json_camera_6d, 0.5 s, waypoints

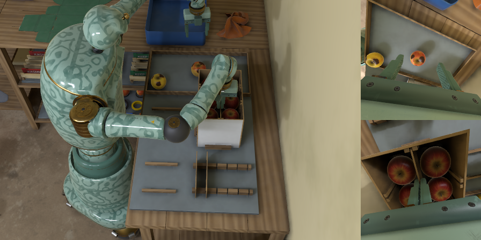R 155 -59 1645, 1 62 79, -100 -3 4, 2. L 73 -387 1883, 2 62 78, 99 -10 6, 76. Base. Camera 1454, -2 -62 -79
{"right": {"position": [0.155, -0.059, 1.645], "rotation": [-0.046, 0.786, -0.617, -0.999, -0.030, 0.036], "gripper": 0.002}, "left": {"position": [0.073, -0.387, 1.883], "rotation": [-0.117, -0.776, 0.620, 0.993, -0.104, 0.057], "gripper": 0.076}, "base": [0.000, 0.000, 0.000]}

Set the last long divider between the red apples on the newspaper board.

{"right": {"position": [0.155, -0.050, 1.657], "rotation": [-0.046, 0.786, -0.617, -0.999, -0.031, 0.036], "gripper": 0.000}, "left": {"position": [0.073, -0.387, 1.883], "rotation": [-0.117, -0.776, 0.620, 0.993, -0.104, 0.057], "gripper": 0.076}, "base": [0.000, 0.000, 0.000]}
